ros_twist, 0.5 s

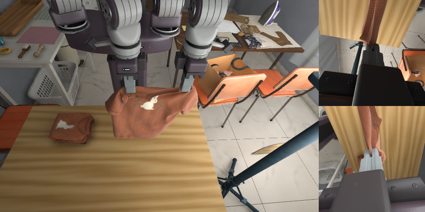R 399 53 1169, 0 1 -100, 100 0 0, 3. L 400 222 1174, 1 -1 -100, -100 -1 -1, 2. Base. Camera 759 87 1528, -62 11 -78, 7 99 8

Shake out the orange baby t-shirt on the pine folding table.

right_twist: {linear: {x: 0.000, y: 0.000, z: 0.000}, angular: {x: 0.00, y: 0.00, z: 0.00}}
right_gripper: {position: 0.002}
left_twist: {linear: {x: 0.000, y: 0.000, z: 0.000}, angular: {x: 0.00, y: 0.00, z: 0.00}}
left_gripper: {position: 0.000}
cmd_vel: {linear: {x: 0.000, y: 0.000}, angular: {z: 0.000}}
